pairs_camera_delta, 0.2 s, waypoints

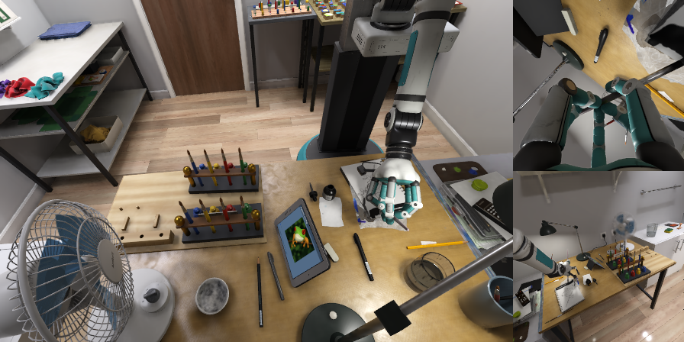R 342 117 605, -16 98 -6, 93 13 -35, 7, tips 0 -7 131, 27 -5 148, 6 12 133, -7 12 134, -30 -5 149. Base. Camera 668, -7 -65 -76

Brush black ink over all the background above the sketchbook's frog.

position x=+34 y=-3 z=+1 rotation rx=-0.6 ry=-1.2 rz=-1.6 grip=-7 thumb thumb_x=+0 thumb_y=+0 thumb_z=+0 index index_x=-1 index_y=+6 index_z=-1 middle middle_x=-1 middle_y=-6 middle_z=-3 ring ring_x=+3 ring_y=-6 ring_z=-4 little little_x=+4 little_y=+6 little_z=-2 | base forward=+0 left=+0 turn_left=+0.0
